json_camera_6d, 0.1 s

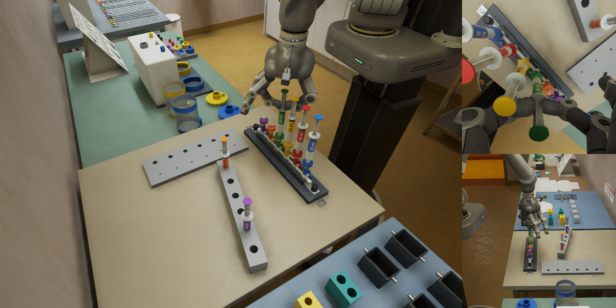R 136 -123 707, 1 69 72, -96 -20 21, 4, tips 0 -16 155, 30 94 176, 0 11 158, -30 94 177. Base. Camera 599, -4 -71 -70
{"arm": {"position": [0.136, -0.123, 0.707], "rotation": [-0.289, 0.695, -0.658, -0.957, -0.202, 0.206], "gripper": 0.004, "thumb": [0.000, -0.016, 0.155], "index": [0.030, 0.094, 0.176], "middle": [0.000, 0.011, 0.158], "ring": [-0.030, 0.094, 0.177]}, "base": [0.000, 0.000, 0.000]}

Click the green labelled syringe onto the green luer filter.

{"arm": {"position": [0.137, -0.116, 0.715], "rotation": [-0.289, 0.697, -0.656, -0.957, -0.202, 0.207], "gripper": 0.000, "thumb": [0.000, -0.010, 0.154], "index": [0.030, 0.094, 0.176], "middle": [0.000, -0.002, 0.152], "ring": [-0.030, 0.094, 0.177]}, "base": [0.000, 0.000, 0.000]}
